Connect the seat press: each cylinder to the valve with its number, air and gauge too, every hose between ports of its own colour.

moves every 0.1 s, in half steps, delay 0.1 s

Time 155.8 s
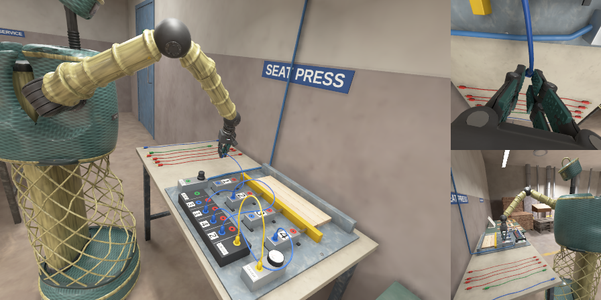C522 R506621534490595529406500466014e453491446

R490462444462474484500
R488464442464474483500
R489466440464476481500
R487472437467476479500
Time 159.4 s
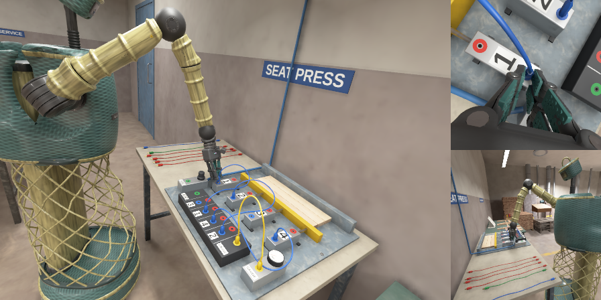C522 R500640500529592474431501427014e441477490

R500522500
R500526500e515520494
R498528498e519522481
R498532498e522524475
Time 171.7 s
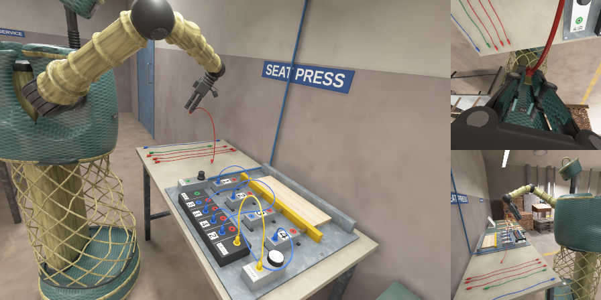C522 R460565533450586499502500400014e443481428

R572566452500512502500e520546477
R570566448500512500500e518546474
R567562441500512500500e514544472
R564558437500512500500e509540467
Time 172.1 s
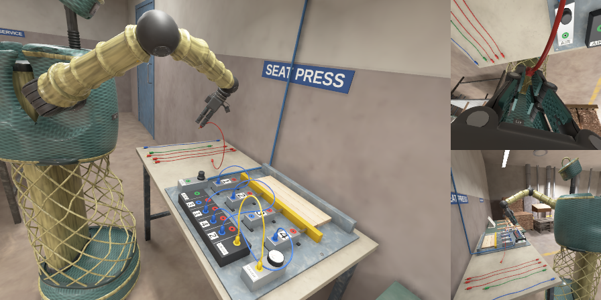C522 R476579523448585503493500400014e448492423

R559554432498512498500e503534464
R556552425499512496500e498526461
R552548419498512490500e491520454
R549544414496512483500e483512449
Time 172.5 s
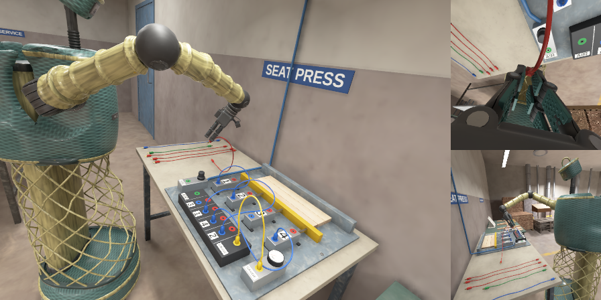C522 R490592507449586508484500401014e449500415

R544540409495512479500e474500446
R538536407494512475500e468494445
R535532402492512475500e464490444
R533528402492512475500e462488446
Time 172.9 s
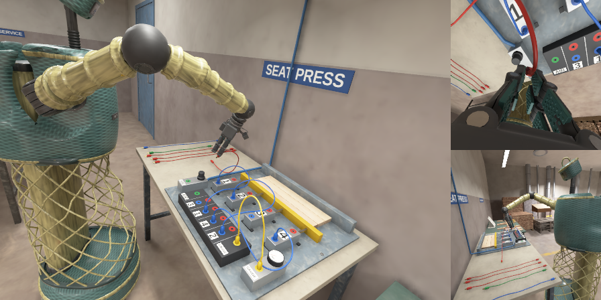C522 R500602487463592510474500403014e444501402

R531526401490512474500e460488445
R529526399490512472500e459490447
R527528397490512474500e459492449
R527528399488512474500e462494456
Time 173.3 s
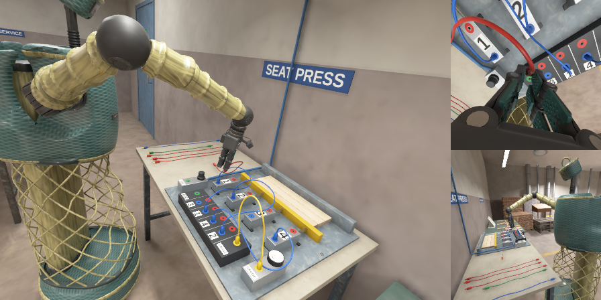C522 R508608465482598506465500406014e435499390

R525532401488512474500e465496461
R525534401487510476500e469498465
R523538400487510478500e472502468
R522542404489510478500e478506472
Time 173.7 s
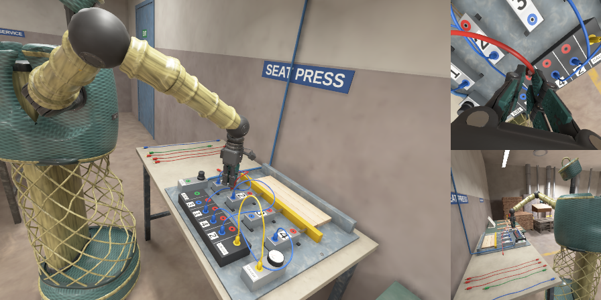C522 R514615442501600499457500410014e428499381

R520548408489506478500e481510475
R517552414489504480500e487516478
R512548431492502485500e494518483
R509538451493502491500e498514490
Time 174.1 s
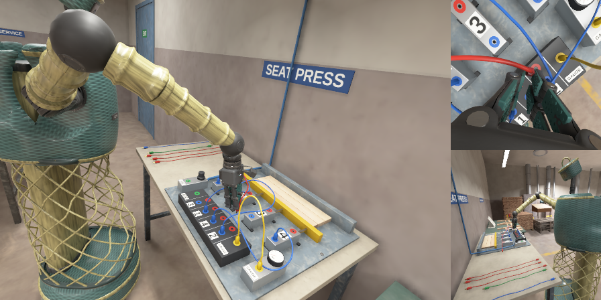C522 R518626421517598491453500412014e424502374

R504520474495502495500
hold
hold
hold
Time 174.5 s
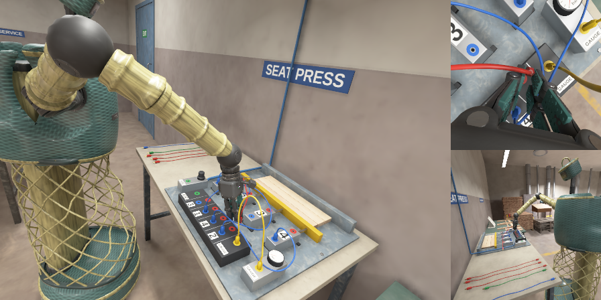C522 R519632414521597488452499412014e423504373

hold
hold
R500500502
hold
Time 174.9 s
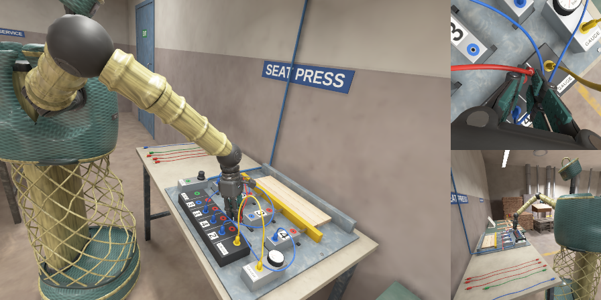C522 R519632415521597488452499412014e423504373

hold
R491506507
R482514513502498498500
R479520517
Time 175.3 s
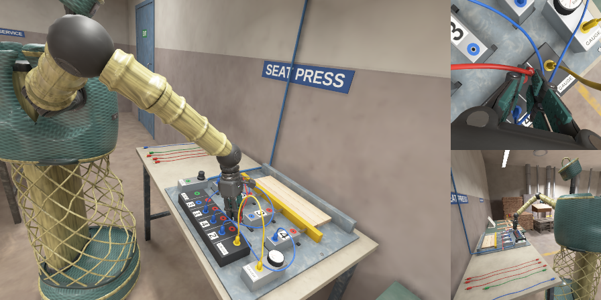C522 R519632415521597488452499412014e424504373

R479524517
R486524510
R493522505
R498518502
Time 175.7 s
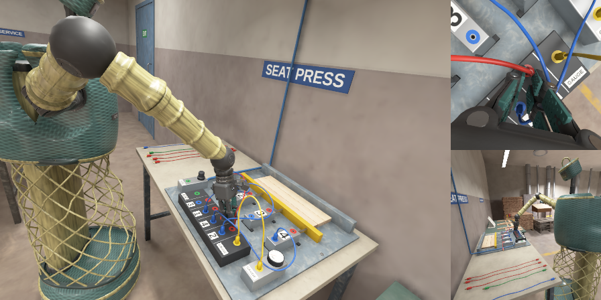C522 R515637418522597489453500412014e424504374

R500514502e505512497
R500510502
R500508502
R500508502
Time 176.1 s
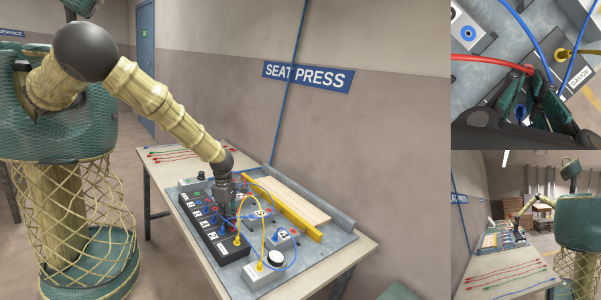C522 R514640418522597488452500412014e426506374

hold
hold
hold
hold
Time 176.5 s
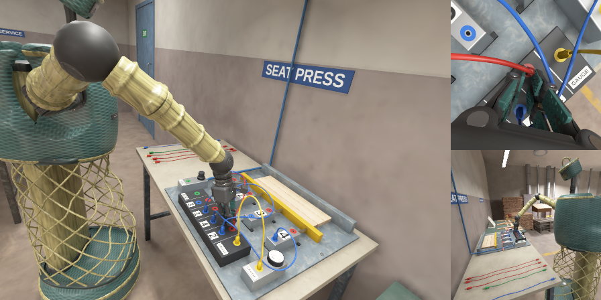C522 R514640418522597488452500412014e426506374

R500516500
R500524500
R500530500
R500530500
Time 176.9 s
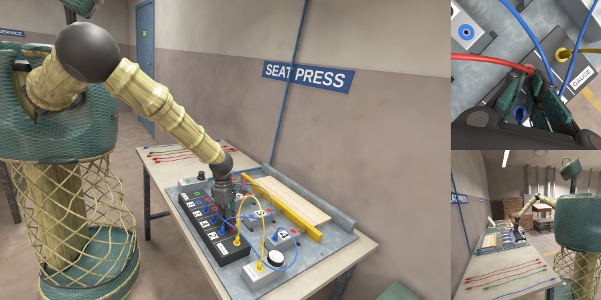C522 R514642418523597488452500412014e426507374

R498538500
R498542498
R498540498
R498532498
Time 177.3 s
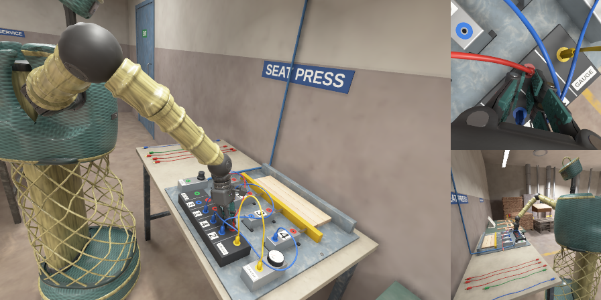C522 R514643418524596487452500412014e427507375

R500522500
R500512500
R502500500e495508491
R502492502
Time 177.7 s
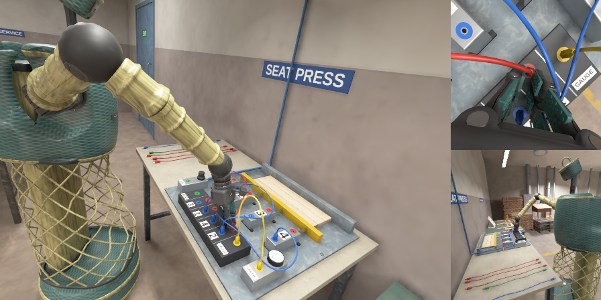C522 R514643418523597488452500412014e427507375

R502490502
hold
hold
R498498502500500500500
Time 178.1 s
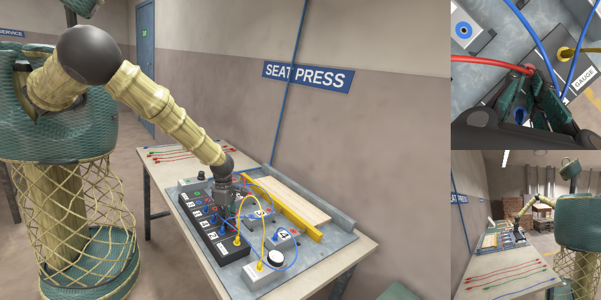C522 R514643418521597489453500412014e427507374

hold
hold
hold
R500498502
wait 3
R500498502500500500510
hold
hold
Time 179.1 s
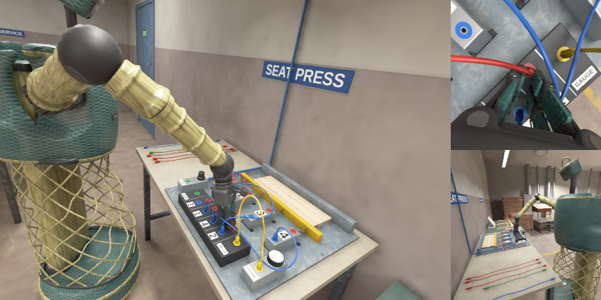C522 R514643418521597489452500412015e427507375

R498500500
R498492500
R500464500500500498500
R500432500500500498518e471470488
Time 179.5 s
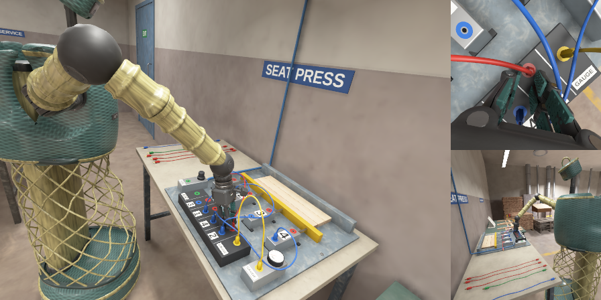C522 R514642418521597489452500412024e426507375

R498408502e464462487
R498398502e459458488
R500396502e459458488
R500394502e461460490
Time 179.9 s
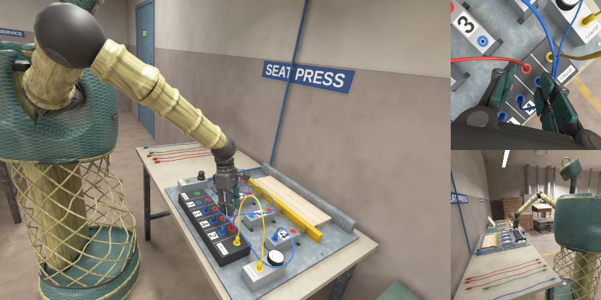C522 R514624418522597489452501412042e419499372

R498394502499502504500e464464495
R497396506503504508500e470468498
R498396514504506511500e477470503
R498400524506508513500e488470510
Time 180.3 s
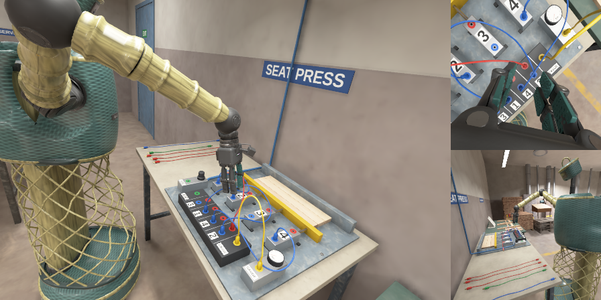C522 R514600419519598490451500413042e410490370

R498406538508508513500e499470520
R500414557510510514500e510470530
R497434576510510516500e522474540
R497456589510510516500e534480545
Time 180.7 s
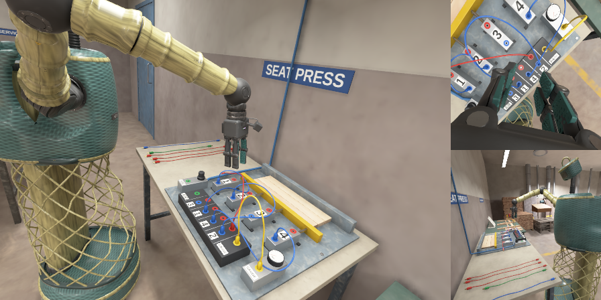C522 R514579427509599495446501416042e409484373

R498480599510510516500e543488549
R499498605512510516500e549496552
R498514607512512516500e551506550
R497524605514512516500e552512546
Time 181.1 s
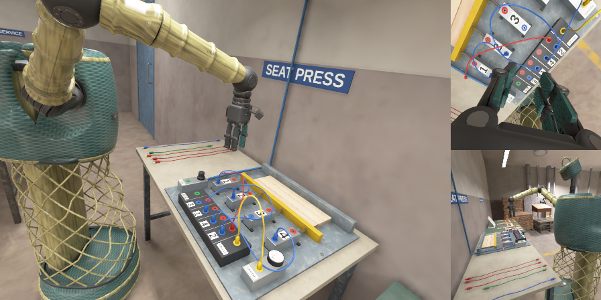C522 R513574448497600502439500421042e418480384

R495532602514510516500e550518544
R497534601514512514500e550522542
R499536601514512514500e549526540
R497534601516510513500e549530540
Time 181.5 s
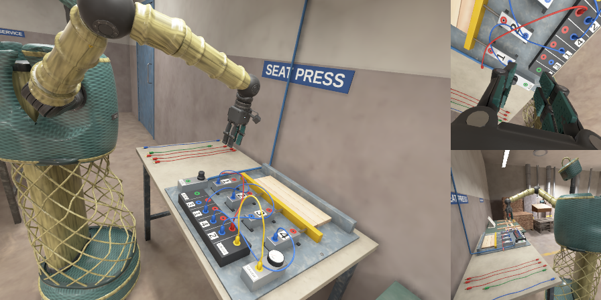C522 R512580470486598512432499426042e429484395

R497536603516512513500e547534539
R497536601516512513500e546536541
R497538601516512513500e544538541
R497540601514512512500e544540541
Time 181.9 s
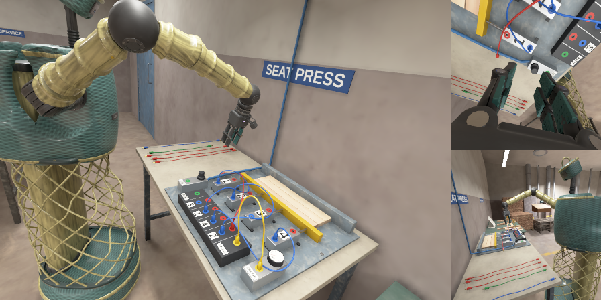C522 R511587493477594524426499432042e440490405

R498544599515510510500e543544539
R498548595515510510500e541550536
R499554591515510508500
R500562585515510508500
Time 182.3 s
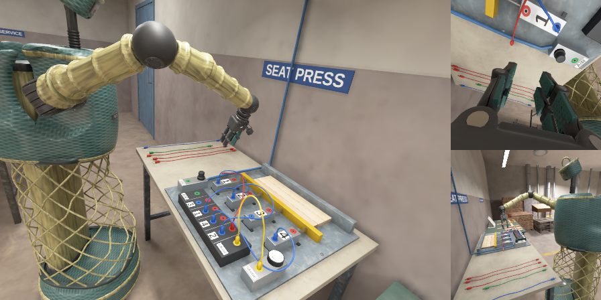C522 R511597515471589535421499438042e449500415

R500570579515510508500
R500580569513508506500e534570527
R501590551510506503500e531572523
R501592535506504503500e527570522
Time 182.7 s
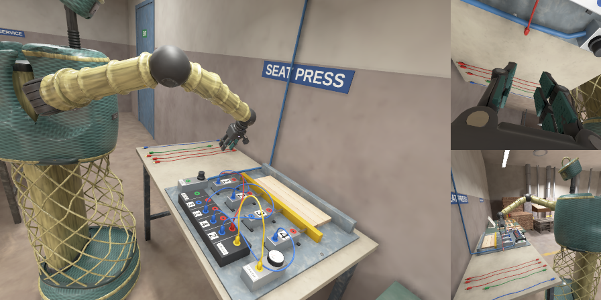C522 R510611532468583546418499443042e457512423

R501578520
R501560510502502498500
R499532504
hold
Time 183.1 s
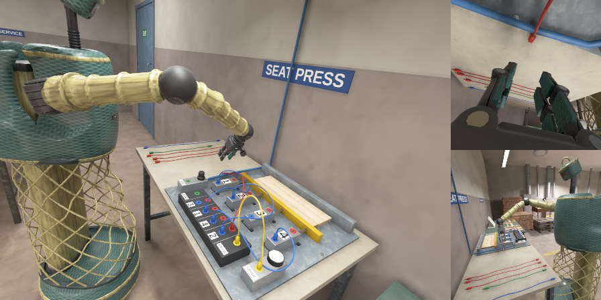C522 R510629538467581549417499445042e462524428

hold
hold
R497518504496502499486
R497538506492504497500
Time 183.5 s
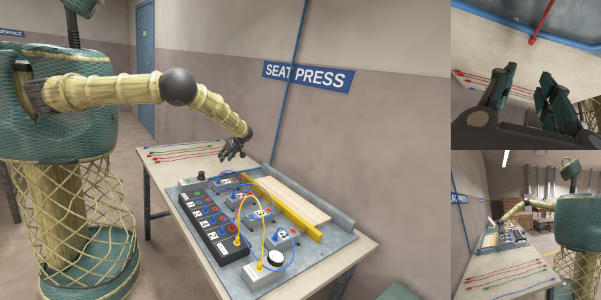C522 R510630538468581549416500445042e462525428

R499554510491506495500
R499560510491506495500e510516528
R497558508490506497500
R499548506492506497500
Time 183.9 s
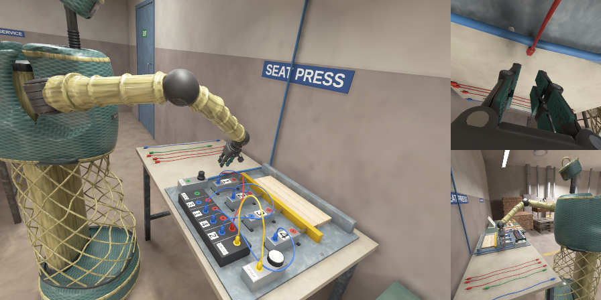C522 R510641540472585545415499448028e464527433

R501536504
R502528502
R502520498
R502514498
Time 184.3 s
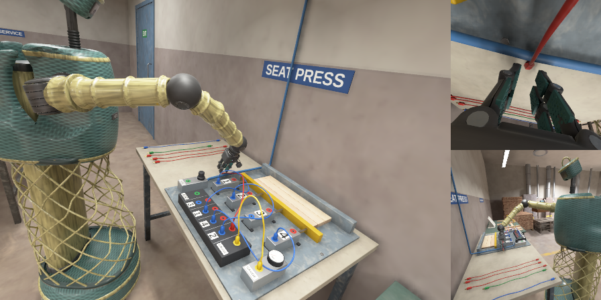C522 R510649540474587543413498450028e465530438

hold
R500500502
hold
hold
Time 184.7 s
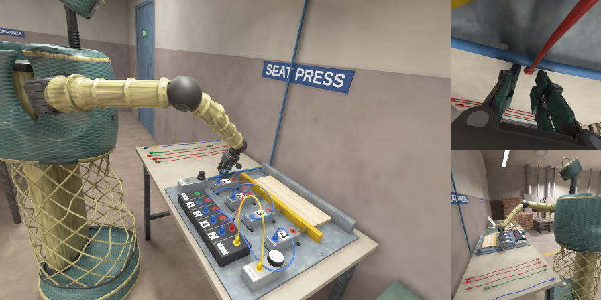C522 R510651540474587543413499450028e465531438

R500500500500500500472
hold
hold
hold
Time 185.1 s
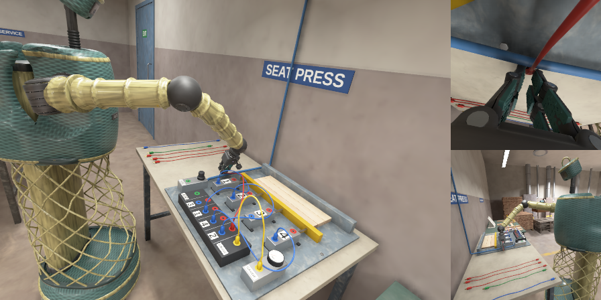C522 R510651540474587543413499450014e465531438

R498496500
R498478500
R500458498e493472491
R503440496e490464486
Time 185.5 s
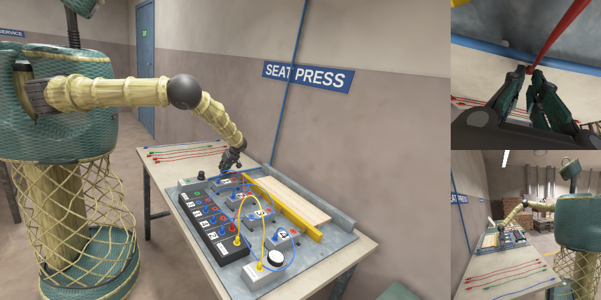C522 R510648540474587543413499450014e465530438

R503432496e488460484
R503440496e490464488
R503454496e491472491
R500478498e495488493
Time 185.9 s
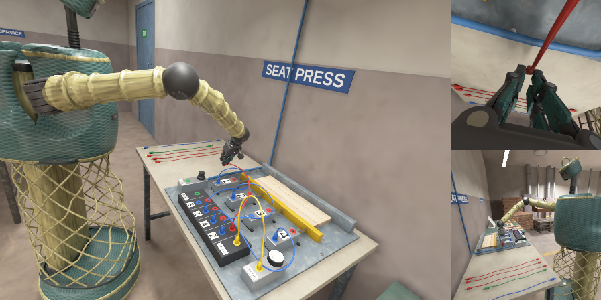C522 R511635539475587543413499451014e463521435

hold
hold
hold
R500498500
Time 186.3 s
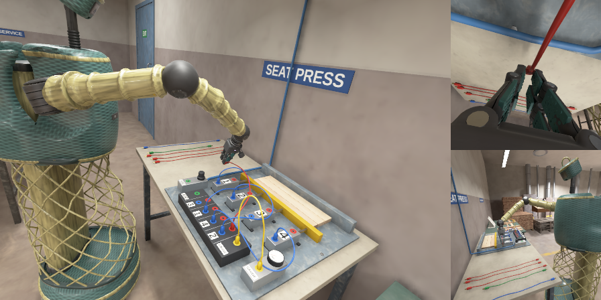C522 R511633539474587543413499450014e462520434

hold
R502496498498500498500
R505476491495500495500
R511450483489500492500
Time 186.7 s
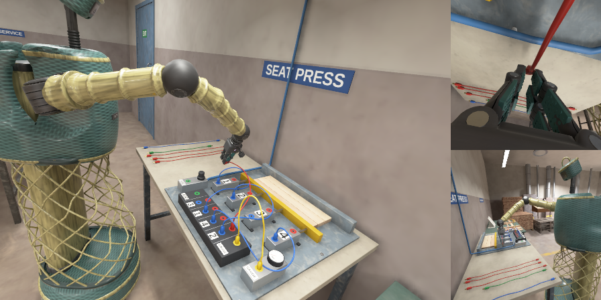C522 R511632538475587542413499450014e462519434

R515430470481500489500e478424513
R520420459477498489500
R528424448475498488500
R533432442474500486500
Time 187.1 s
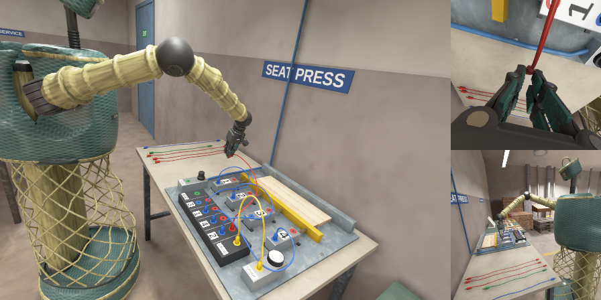C522 R516617531483594530413500450014e457504436

R534444436474500486500e471434518
R536452433474498486500e475446517
R541460427472498486500e477450521
R541466425472498486500e478454525
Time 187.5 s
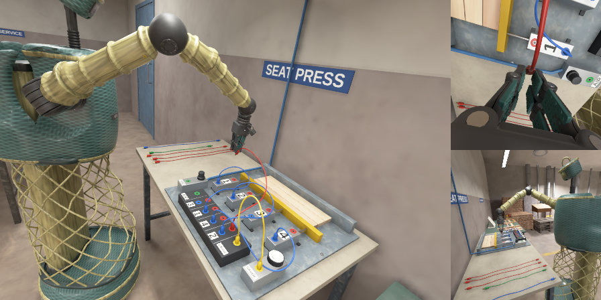C522 R524605516493599511414500449014e451489439

R541472425472500484500e480462523
R542478423472500484500e482468524
R543486417472498484500
R545498416474498486500
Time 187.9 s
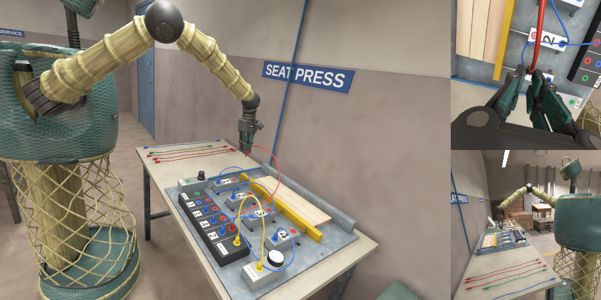C522 R533599499505600491414500449014e447481444

R545514416474500486500
R544532420474500484500e507506531
R539558431476498484500e517522535
R531580444480498487500e526536542
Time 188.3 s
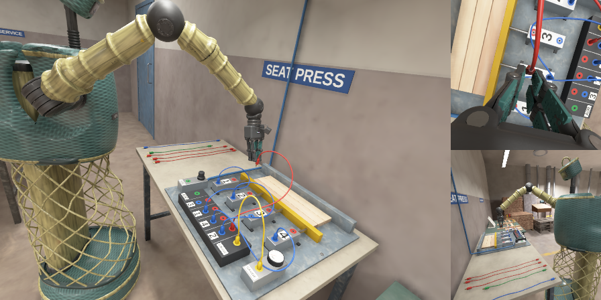C522 R543604481516595473414500448014e446479449

R520594462485500492500e531546537
R511598481492500497500e532554527
R503584490e527548520
R501564496e520538513
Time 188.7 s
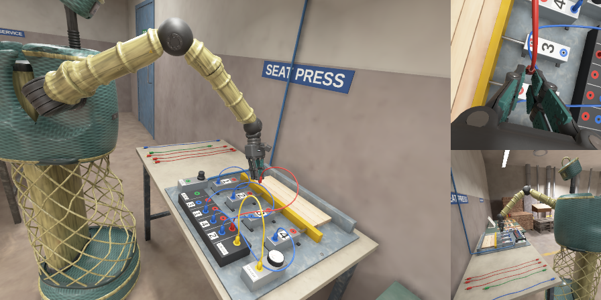C522 R547624474520592465414499448014e453489456

R498534498e511520506
Re504506503
hold
hold
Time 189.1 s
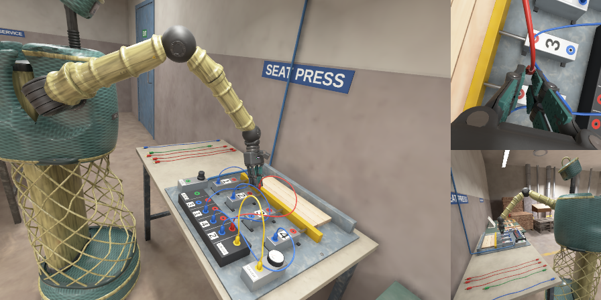C522 R547630474520592465415499448014e455494458

R500500500
hold
hold
hold
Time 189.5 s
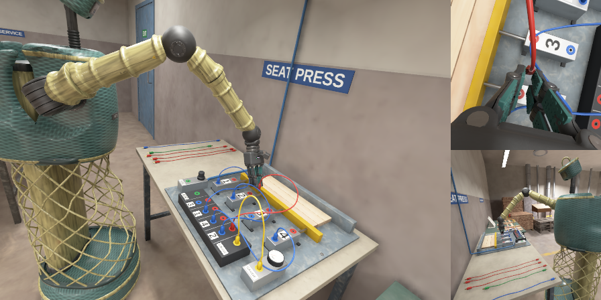C522 R547630474520592465415499448014e455494458

hold
R494506511
R487512522500500498500
R481518534e501502522
